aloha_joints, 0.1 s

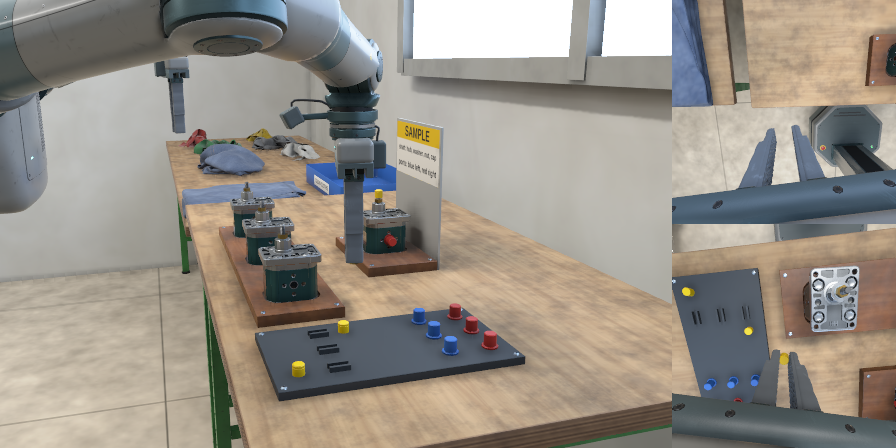R joints 106 48 -111 110 96 -78 74, 573 -268 101, 1 0 -100, 24 97 0, 14. L joints 107 91 -85 127 -77 107 -136, 369 502 213, 0 0 -100, 11 -99 0, 25. Torso joints 721. Base. Camera 310 -1114 368, 26 93 -25, 96 -27 -1
[1.867, 1.592, -1.490, 2.209, -1.352, 1.874, -2.378, 0.20, 1.848, 0.831, -1.944, 1.917, 1.682, -1.353, 1.286, 0.11, 0.721, 0.000, 0.000, 0.000]

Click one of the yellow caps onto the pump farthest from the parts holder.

[1.866, 1.594, -1.490, 2.210, -1.352, 1.872, -2.379, 0.20, 1.852, 0.698, -1.902, 1.958, 1.714, -1.349, 1.237, 0.00, 0.722, 0.000, 0.000, 0.000]
